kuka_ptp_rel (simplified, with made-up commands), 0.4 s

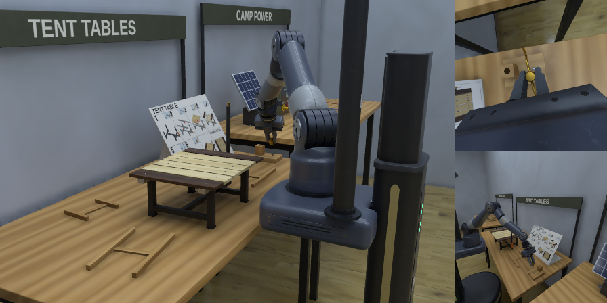R joints 53 59 63 -27 32 49, 421 -563 96, 8 -51 -86, -99 -15 0, 17. Torso joints 469. Base. Camera -315 1261 563, 44 -86 -26, -89 -46 0

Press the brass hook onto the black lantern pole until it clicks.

PTP_REL {A1 -1.05, A2 -14.99, A3 15.87, A4 13.53, A5 -5.00, A6 -24.49}
GRIP(7.0)
